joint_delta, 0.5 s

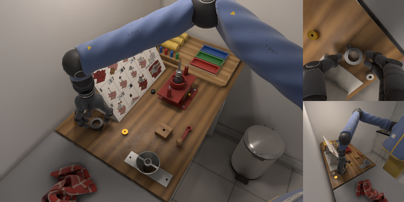R joints 104 1 -117 78 -67 19 107, 827 145 38, -1 0 -100, 50 87 -1, 64, tips 0 -44 177, 15 42 178, -15 43 178. Torso joints 614. Base. Camera 221 301 873, 51 -39 -77, -60 -80 0

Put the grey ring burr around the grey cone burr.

R493501499500504492501492t500504500i500496500m500496500 B500500500
